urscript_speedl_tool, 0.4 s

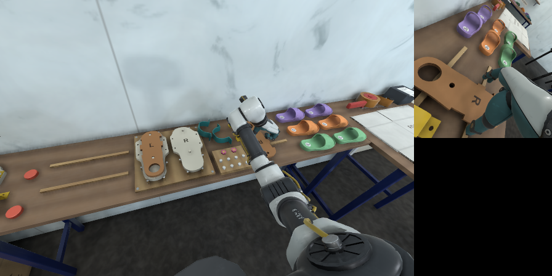R 275 549 558, 1 100 0, 96 -1 30, 96, tips 15 -13 123, 24 106 124, 7 106 125, -10 41 66, -21 39 59. Base. Head -30 40. Camera 583, 3 71 71, 100 -5 0

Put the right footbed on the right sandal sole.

speedl(in_tool([-0.002, -0.002, 0.037, 0.00, 0.00, 0.01]), a=5)
rq_move(0)
set_thumb([0.000, 0.000, 0.000])
set_index([0.000, 0.000, 0.000])
set_middle([0.000, 0.000, 0.000])
set_ring([0.000, 0.000, 0.000])
set_little([0.000, 0.000, 0.000])
set_base([0.000, 0.000, 0.000])
set_head([0.00, 0.00])
